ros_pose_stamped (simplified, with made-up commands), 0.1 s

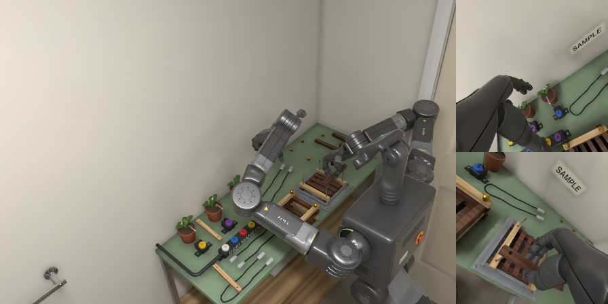R 344 -234 130, -10 0 -100, 100 0 -10, 12, tips 14 33 124, 23 61 125, 6 61 126, -10 43 56, -22 42 51. L 485 -4 328, 0 0 -100, -100 0 0, 96, tips 15 12 123, 23 -106 124, 6 -106 125, -10 -40 66, -21 -39 60. Base. Camera -375 939 1391, 59 -51 -63, -71 -70 -10
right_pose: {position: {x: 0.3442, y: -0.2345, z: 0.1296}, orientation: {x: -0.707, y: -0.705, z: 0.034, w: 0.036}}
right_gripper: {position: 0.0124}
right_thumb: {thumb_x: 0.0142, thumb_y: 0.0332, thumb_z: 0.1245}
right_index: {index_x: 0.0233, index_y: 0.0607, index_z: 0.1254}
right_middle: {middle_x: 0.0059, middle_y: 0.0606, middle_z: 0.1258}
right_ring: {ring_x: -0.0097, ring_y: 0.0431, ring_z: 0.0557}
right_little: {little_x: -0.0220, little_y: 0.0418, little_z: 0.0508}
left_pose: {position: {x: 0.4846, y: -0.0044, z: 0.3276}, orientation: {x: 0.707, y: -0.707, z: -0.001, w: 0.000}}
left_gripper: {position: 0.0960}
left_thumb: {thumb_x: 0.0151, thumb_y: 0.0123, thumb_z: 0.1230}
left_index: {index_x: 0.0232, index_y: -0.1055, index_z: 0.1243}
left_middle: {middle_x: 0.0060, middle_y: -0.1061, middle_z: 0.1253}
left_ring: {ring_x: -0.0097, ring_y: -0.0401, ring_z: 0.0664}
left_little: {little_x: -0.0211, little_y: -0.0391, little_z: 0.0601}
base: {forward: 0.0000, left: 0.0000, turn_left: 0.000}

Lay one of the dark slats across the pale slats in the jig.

right_pose: {position: {x: 0.3439, y: -0.2343, z: 0.1287}, orientation: {x: -0.708, y: -0.705, z: 0.038, w: 0.036}}
right_gripper: {position: 0.0000}
right_thumb: {thumb_x: 0.0141, thumb_y: 0.0417, thumb_z: 0.1223}
right_index: {index_x: 0.0228, index_y: 0.0568, index_z: 0.1242}
right_middle: {middle_x: 0.0057, middle_y: 0.0555, middle_z: 0.1237}
right_ring: {ring_x: -0.0098, ring_y: 0.0433, ring_z: 0.0556}
right_little: {little_x: -0.0215, little_y: 0.0414, little_z: 0.0512}
left_pose: {position: {x: 0.4844, y: -0.0041, z: 0.3277}, orientation: {x: 0.707, y: -0.707, z: -0.001, w: 0.000}}
left_thumb: {thumb_x: 0.0150, thumb_y: 0.0120, thumb_z: 0.1231}
left_index: {index_x: 0.0231, index_y: -0.1056, index_z: 0.1243}
left_middle: {middle_x: 0.0060, middle_y: -0.1062, middle_z: 0.1253}
left_ring: {ring_x: -0.0098, ring_y: -0.0401, ring_z: 0.0662}
left_little: {little_x: -0.0209, little_y: -0.0392, little_z: 0.0602}
